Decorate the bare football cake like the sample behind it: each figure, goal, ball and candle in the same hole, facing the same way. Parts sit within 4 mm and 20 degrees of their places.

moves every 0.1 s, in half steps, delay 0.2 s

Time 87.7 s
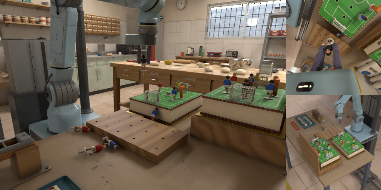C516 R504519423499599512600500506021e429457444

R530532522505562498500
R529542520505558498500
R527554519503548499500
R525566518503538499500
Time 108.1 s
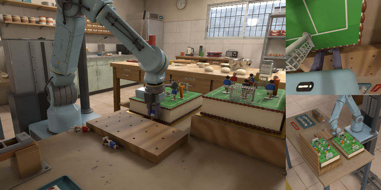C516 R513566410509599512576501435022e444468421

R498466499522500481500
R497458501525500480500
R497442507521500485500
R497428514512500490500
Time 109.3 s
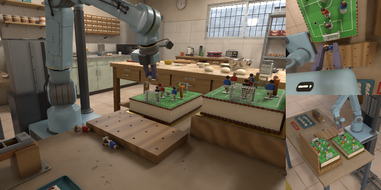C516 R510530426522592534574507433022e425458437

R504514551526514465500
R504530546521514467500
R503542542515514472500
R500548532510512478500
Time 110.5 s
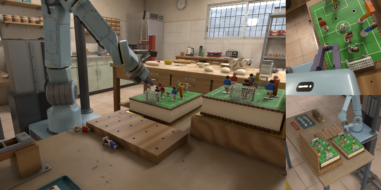C516 R511543446560565547562500422022e421457439

hold
R501504498
R501508498
R501508498500502500500
R500508500
R500510500
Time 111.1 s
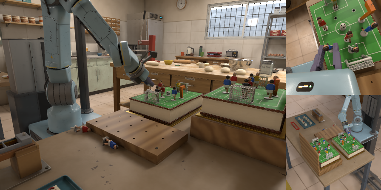C516 R511545446560565547562500422022e422457438

R501512498
R500510500
R500510500
R500512500
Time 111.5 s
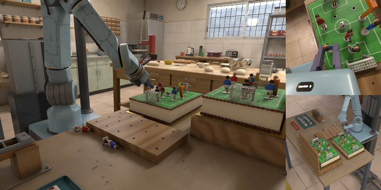C516 R511547446560565547562500421022e423458435

R500512500
R500510500
R500510500
R500510500
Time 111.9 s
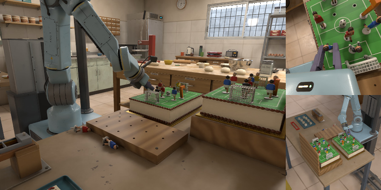C516 R511549446560565547562500421022e424459432

R500506500
hold
hold
hold
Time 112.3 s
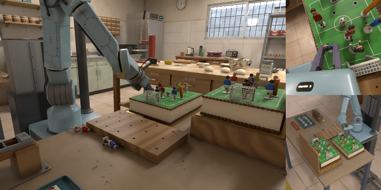C516 R511551446560565547562500421022e424459431

hold
R500502500500500500510
R501502498500500500507
hold
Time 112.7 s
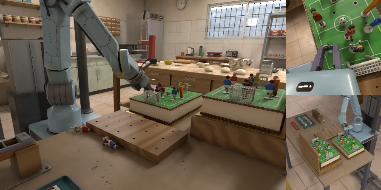C516 R511551446560565547562500421025e424459430

hold
R502500501
R503500497
R502498494
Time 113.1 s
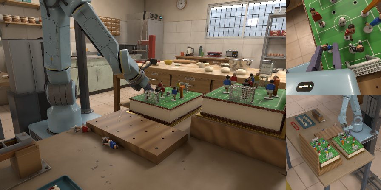C516 R511551445560564547562500421029e424459430

R500494496
R495486496
R491474495
R488466487497498501500
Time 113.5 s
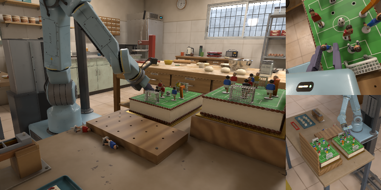C516 R511549444560564547562500421029e424459432

R484464475492496499500
R483466461484490496500
R480472445472482494500
R482482429464476495500
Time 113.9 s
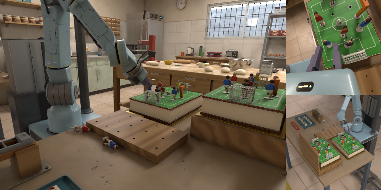C516 R508542439559567545565494424029e420456442

R483490416457468494500
R482496407452462497497
R480496402454458502500
R478496406461454506494e497512441
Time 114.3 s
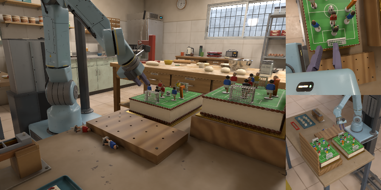C516 R504539421552577535579470447029e418456441

R479500404468450511500e500518423
R477502405473446515497e507526415
R477506410481444523500
R477510414490446526500
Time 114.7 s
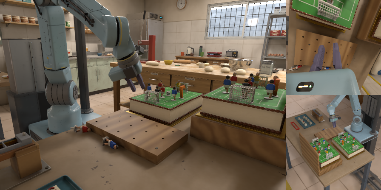C516 R498538400534589531594468488020e419460426

R477516416500446528500
R476520422507446531497
R477528425514446531500
R480538430518450531500
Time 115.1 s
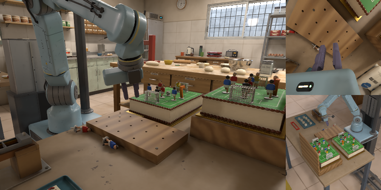C516 R493541382501593536595488529017e425471405

R479550438523454528500
R480560447526460527500
R483562461522470521500
R487554478516478515500
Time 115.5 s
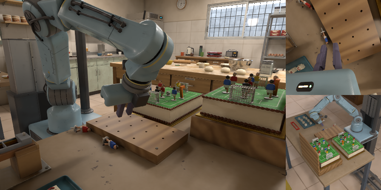C516 R487551368468583545581500558017e438488388

R491538490510486508500
R494524498505494504500
hold
hold
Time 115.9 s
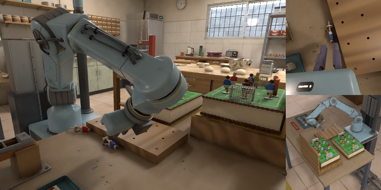C516 R485560365457577548574500567017e443495383

R500500500
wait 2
R496508505
R490518509e486502492
R484530513
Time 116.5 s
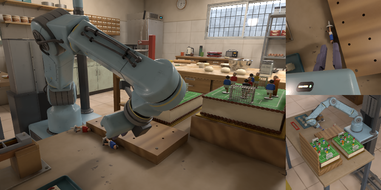C516 R485561365457576548574500567017e443495383

R481538516
R485536516
R487530512
R490520509
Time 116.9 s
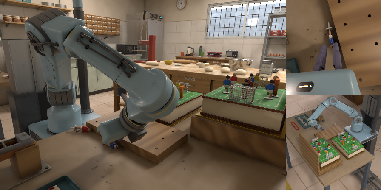C516 R482568368457576548574500567017e439496381

R496510505500500500495
R497504501
R497502497500500500484
R497500497
